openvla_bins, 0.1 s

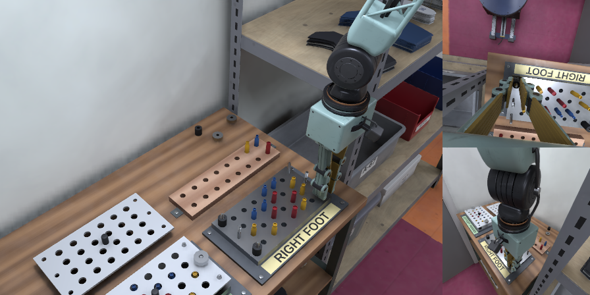R 239 89 1062, -1 74 67, -71 47 -52, 18. Base. Camera 1688, 1 -74 -68

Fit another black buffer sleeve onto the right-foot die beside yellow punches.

128 128 128 128 128 128 44 128 128 128
